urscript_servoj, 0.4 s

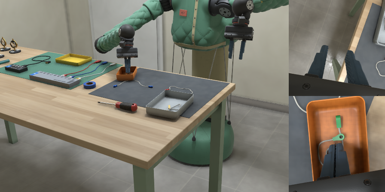R joints 59 25 -58 106 -126 90 26, 795 39 29, 32 27 -91, 64 -77 0, 1. L joints -35 108 34 100 89 -65 -142, 781 647 205, 41 11 -90, 25 -97 0, 32. Torso joints 594. Camera 2105 1287 644, -69 -60 -39, -64 77 -4
servoj([1.0228, 0.4327, -1.0122, 1.8442, -2.2045, 1.5669, 0.4485]) # right
rq_move(254) # right
servoj([-0.6069, 1.8844, 0.6009, 1.7373, 1.5477, -1.1352, -2.4844]) # left
rq_move(181) # left
set_torso([0.594])

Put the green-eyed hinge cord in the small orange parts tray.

servoj([1.0236, 0.4318, -1.0124, 1.8434, -2.2040, 1.5680, 0.4485]) # right
rq_move(214) # right
